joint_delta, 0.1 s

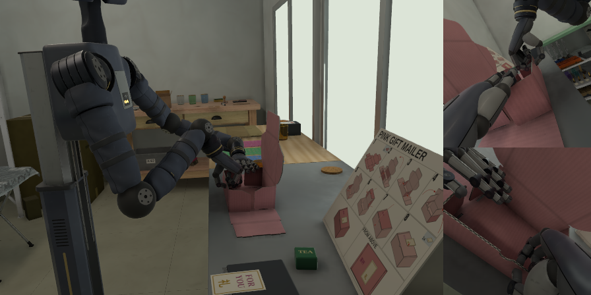R joints 18 12 -47 115 3 -98 46, 419 -26 50, -16 0 -99, 98 7 -16, 0, tips 18 37 105, 20 52 102, 6 45 62, -10 43 55, -22 41 51. L joints 27 41 -47 75 125 -61 -85, 466 135 17, -10 -56 -82, -21 82 -53, 28, tips 55 -104 74, 27 -144 97, 5 -150 106, -18 -144 99, -40 -126 81. Torso joints 739. Base. Camera 380 -1100 442, 3 97 -22, 100 -4 -6

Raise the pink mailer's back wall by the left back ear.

R497501498486501508500500t502517491i502491497m500500500r500500500l500500500 L477496507501487514452499t500500500i500500500m500497496r499498495l500507508 T499 B500500500
